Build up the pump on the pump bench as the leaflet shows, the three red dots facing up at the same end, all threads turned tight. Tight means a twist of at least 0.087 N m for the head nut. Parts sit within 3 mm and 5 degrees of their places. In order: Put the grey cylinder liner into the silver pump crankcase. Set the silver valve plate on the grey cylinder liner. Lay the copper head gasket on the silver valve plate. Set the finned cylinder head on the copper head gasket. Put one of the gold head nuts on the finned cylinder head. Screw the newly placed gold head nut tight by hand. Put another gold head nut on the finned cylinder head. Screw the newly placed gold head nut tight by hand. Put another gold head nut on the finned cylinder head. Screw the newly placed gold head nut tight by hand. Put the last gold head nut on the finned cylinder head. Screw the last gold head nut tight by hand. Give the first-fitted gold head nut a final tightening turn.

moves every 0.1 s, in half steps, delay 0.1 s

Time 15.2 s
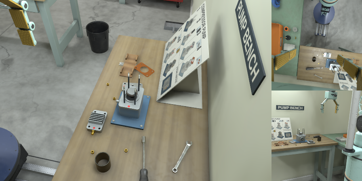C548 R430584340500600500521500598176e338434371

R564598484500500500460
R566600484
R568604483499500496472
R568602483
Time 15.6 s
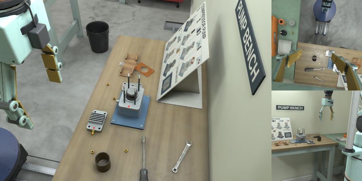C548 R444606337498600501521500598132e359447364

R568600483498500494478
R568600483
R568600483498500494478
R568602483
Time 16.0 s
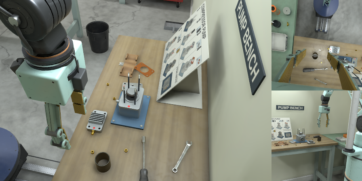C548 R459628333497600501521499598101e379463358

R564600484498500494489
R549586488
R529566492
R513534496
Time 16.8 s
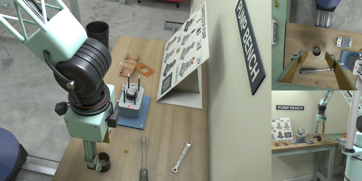C548 R474654329499600501521500598081e397484353

hold
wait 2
R502500501
hold
hold
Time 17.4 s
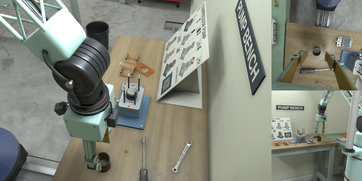C548 R474654329500600500521500598081e397484353

hold
R499518498500500500497
R501536498500500500493
R502544499
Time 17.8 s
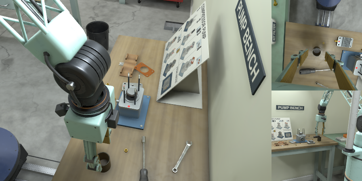C548 R474657329500600500521500598078e398484353

R500542500500500500497
R500540500
R502538499
R500522500
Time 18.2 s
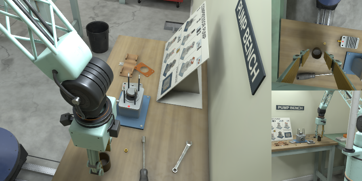C548 R475666329499600501521499598071e402491351

hold
hold
hold
hold
R500500500499500498471
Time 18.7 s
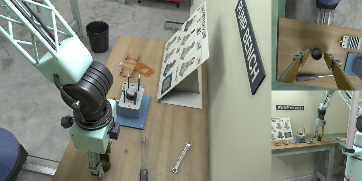C548 R475668329500600501521500598071e403492351

hold
hold
hold
hold
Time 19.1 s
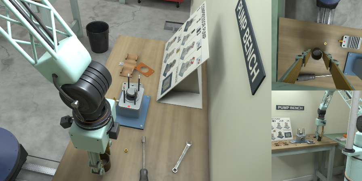C548 R475668329501600500521500598051e403492351

hold
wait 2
R500464500501500502490
R500428500
R500398500
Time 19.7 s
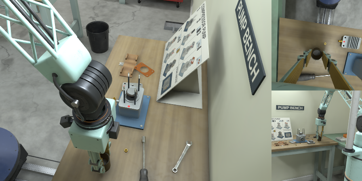C548 R475665329500600500521500598048e402490352

R500394500
R501388502501498502500
R505390509501492502500
R517412537501472502500
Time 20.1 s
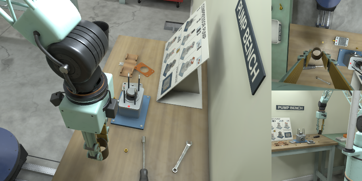C548 R475642329501600500520500598048e392476355

R527438567499450502500
R534460584499438502500
R537470589501434502500
R537476589502432499500
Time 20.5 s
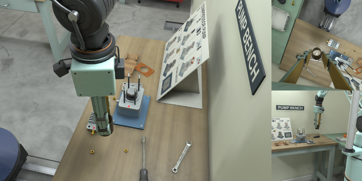C548 R480626341500600499487501599048e388470364

R535476588502432499500
R533474588502434499500
R537476587504434499500
R535476588504434499500
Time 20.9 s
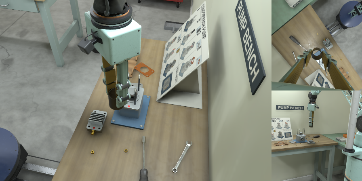C548 R487621361500600499439501579048e390470376

R535478588502434499500
R535486588502434499500
R533504580502440499500
R523548552504462499500
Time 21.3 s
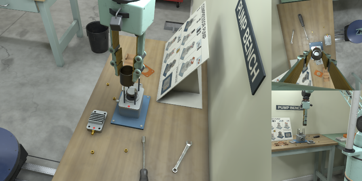C548 R495616381499600499408500538048e393472386

R508588523503484497500
R503594503503496497500
R498570499
R499536498
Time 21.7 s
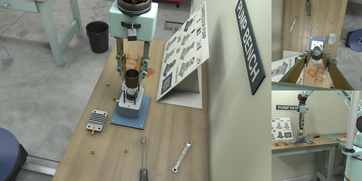C548 R498631388499600500402499520048e401481390

R499512498
hold
hold
hold
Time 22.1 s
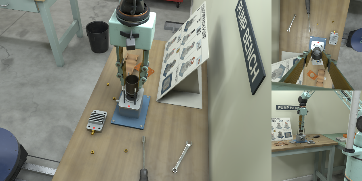C548 R498636388500600501402500521048e402482389

R500502500
R498506501
R499508502
R498508501
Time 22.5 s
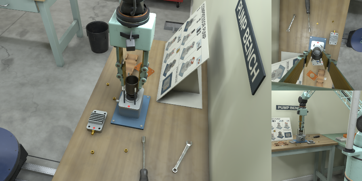C548 R498637388500600501402500521048e402482389

R500508500
R500506500
R500506500
R500506500
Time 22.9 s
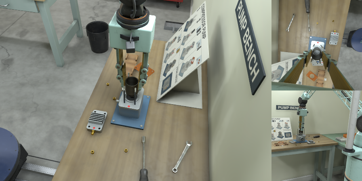C548 R498638388500600501402500521048e403483389

R500508500
R500510500
R500512500
R500512500
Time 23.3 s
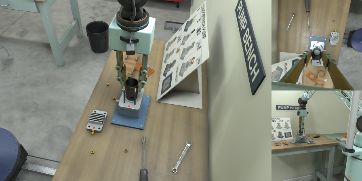C548 R498640388500600501402500521048e403484389

R500510500
R500510500
R500512500
R500512500
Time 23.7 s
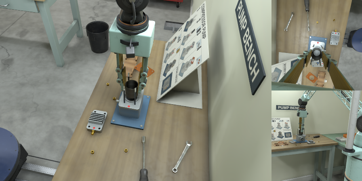C548 R498643388500600501402500521048e404485389

R500510500
R500510500
R500510500
R500510500
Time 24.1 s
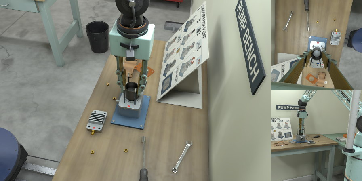C548 R498645388500600501402500521048e405487389

R500510500500498500517
hold
R500500500
hold
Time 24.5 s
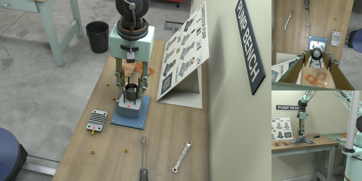C548 R498647388500600501402500520063e406488389

hold
hold
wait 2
R500464500
R500426500500502500500
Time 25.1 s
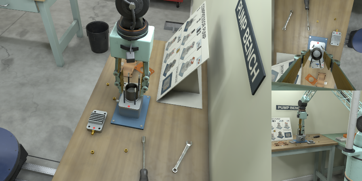C548 R498647388500600501402500520065e406488389

R499398502500504500500
R501402510500512500503
R501430527498534499500
R502464543495554497505
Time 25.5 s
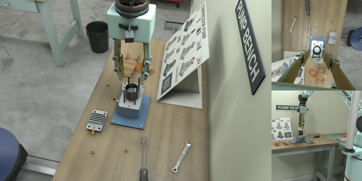C548 R498628389501600501403501525065e398478390

R504496551495564497500
R502506551495564497500
R501508549495564497500
R501510549493562498504
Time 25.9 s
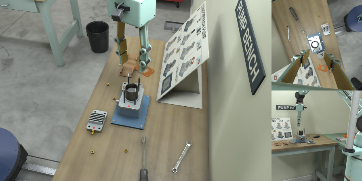C548 R498623399503600496424505565070e396475398

R503510547493562498500
R504510551494564500500
R504514551494564500500
R502524553492566500500
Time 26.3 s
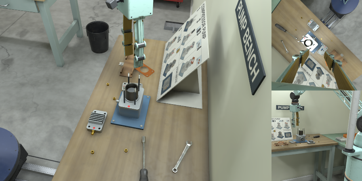C548 R499625410501599490464510593074e398479407

R502548543494554502500
R501586527496532501500
R501610510500516500500
R501614504
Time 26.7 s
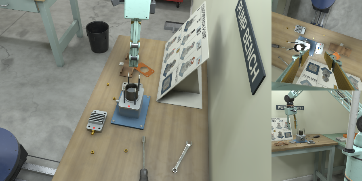C548 R499636419495599485502515599074e405489415

R500604500
R500588500
R499558498
R499522498
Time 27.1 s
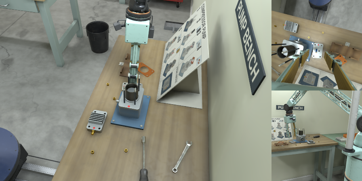C548 R499659420494599486505515599074e413502416

hold
hold
hold
hold
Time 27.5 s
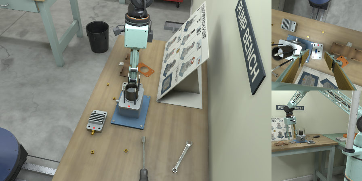C548 R499662419495599486505514599074e413503416

hold
R500466500
R500434500500504500506
R498418501501520498500
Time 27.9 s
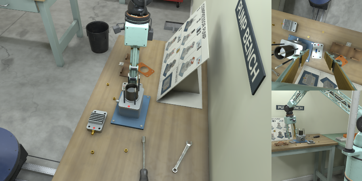C548 R499657419496599486505514599074e412501416

R500432500503540495510
R500466500502556493500
R500500500502564491505
R501528502500566492500
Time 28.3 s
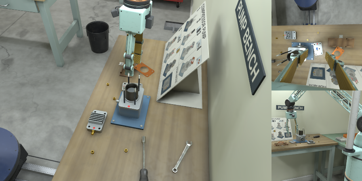C548 R499646419497599489538511592087e407492414

R498534501499566490505
R498540501499566490500
R498544501497566490504
R501546502495566489500
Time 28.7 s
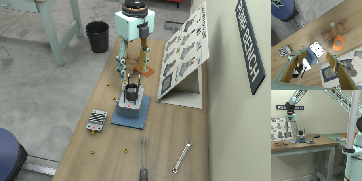C548 R499654419498599489579508560097e409495414

R501544502493564490505
R498544501493564491500
R500546500493562491500
R499542498494546493500
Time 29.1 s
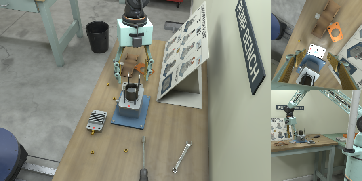C548 R499664420498599485599504513103e412501416

R499540496495526497500
R498534494498510499500
R498528494
R499516496
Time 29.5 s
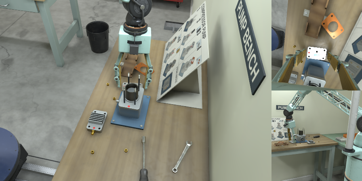C548 R498672419497598483600502495103e416508418

hold
hold
hold
hold
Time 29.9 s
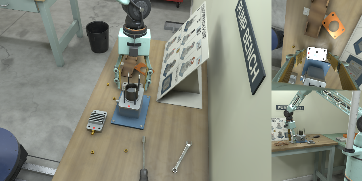C548 R498673419498598483600502496103e416509418

R500500500
hold
hold
R498500501
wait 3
R500500500500500500480
hold
hold
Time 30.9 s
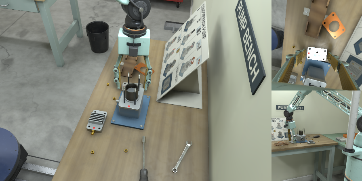C548 R498673419498598483600501496103e416508418

hold
hold
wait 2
R500500500500500500490
hold
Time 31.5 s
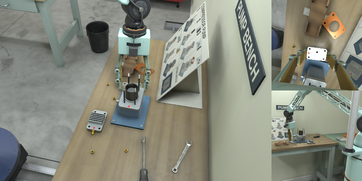C548 R498674419498598483600501496090e416508418

hold
hold
hold
R500466500
R500428500
